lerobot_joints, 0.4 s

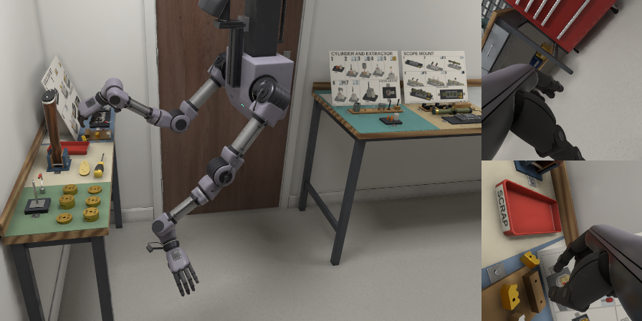R joints 40 -2 84 -17 -79 -29, 671 -329 860, 13 -51 -85, 96 26 -1, 10, tips 15 29 124, 22 64 126, 5 44 74, -11 40 66, -27 37 60. L joints 32 3 25 127 76 -77, 449 371 451, -22 27 -94, -7 -96 -26, 96, tips 15 12 123, 26 -105 124, 5 -106 125, -16 -106 122, -40 -102 103. Torso joints 295. Base. Camera 801 1539 1655, -39 -79 -47, -91 41 6
{"right_j1.pos": 39.8, "right_j2.pos": -2.1, "right_j3.pos": 84.3, "right_j4.pos": -16.9, "right_j5.pos": -79.3, "right_j6.pos": -29.5, "right_grip.pos": 11, "right_thumb_x.pos": 14.9, "right_thumb_y.pos": 28.7, "right_thumb_z.pos": 124.1, "right_index_x.pos": 22.0, "right_index_y.pos": 64.4, "right_index_z.pos": 125.6, "right_middle_x.pos": 5.0, "right_middle_y.pos": 43.6, "right_middle_z.pos": 74.3, "right_ring_x.pos": -11.3, "right_ring_y.pos": 40.1, "right_ring_z.pos": 66.0, "right_little_x.pos": -27.0, "right_little_y.pos": 37.5, "right_little_z.pos": 59.7, "left_j1.pos": 32.4, "left_j2.pos": 2.9, "left_j3.pos": 25.4, "left_j4.pos": 127.4, "left_j5.pos": 76.2, "left_j6.pos": -76.9, "left_grip.pos": 100, "left_thumb_x.pos": 15.0, "left_thumb_y.pos": 12.0, "left_thumb_z.pos": 123.1, "left_index_x.pos": 25.9, "left_index_y.pos": -105.4, "left_index_z.pos": 124.4, "left_middle_x.pos": 5.0, "left_middle_y.pos": -106.2, "left_middle_z.pos": 125.3, "left_ring_x.pos": -16.1, "left_ring_y.pos": -106.3, "left_ring_z.pos": 121.7, "left_little_x.pos": -39.7, "left_little_y.pos": -102.0, "left_little_z.pos": 103.2, "t1.pos": 294.9, "forward.pos": 0.0, "left.pos": 0.0, "turn_left.pos": 0.0}

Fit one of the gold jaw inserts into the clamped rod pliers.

{"right_j1.pos": 48.5, "right_j2.pos": -4.9, "right_j3.pos": 65.7, "right_j4.pos": -29.6, "right_j5.pos": -81.0, "right_j6.pos": -6.6, "right_grip.pos": 11, "right_thumb_x.pos": 15.0, "right_thumb_y.pos": 28.5, "right_thumb_z.pos": 124.2, "right_index_x.pos": 21.9, "right_index_y.pos": 64.7, "right_index_z.pos": 125.7, "right_middle_x.pos": 5.0, "right_middle_y.pos": 43.8, "right_middle_z.pos": 74.9, "right_ring_x.pos": -11.3, "right_ring_y.pos": 39.4, "right_ring_z.pos": 66.1, "right_little_x.pos": -27.0, "right_little_y.pos": 37.5, "right_little_z.pos": 60.5, "left_j1.pos": 32.1, "left_j2.pos": 3.0, "left_j3.pos": 26.1, "left_j4.pos": 127.6, "left_j5.pos": 76.4, "left_j6.pos": -77.2, "left_grip.pos": 100, "left_thumb_x.pos": 15.0, "left_thumb_y.pos": 11.9, "left_thumb_z.pos": 123.1, "left_index_x.pos": 25.9, "left_index_y.pos": -105.4, "left_index_z.pos": 124.4, "left_middle_x.pos": 5.0, "left_middle_y.pos": -106.2, "left_middle_z.pos": 125.3, "left_ring_x.pos": -16.1, "left_ring_y.pos": -106.3, "left_ring_z.pos": 121.7, "left_little_x.pos": -39.7, "left_little_y.pos": -102.0, "left_little_z.pos": 103.2, "t1.pos": 294.8, "forward.pos": 0.0, "left.pos": 0.0, "turn_left.pos": 0.0}
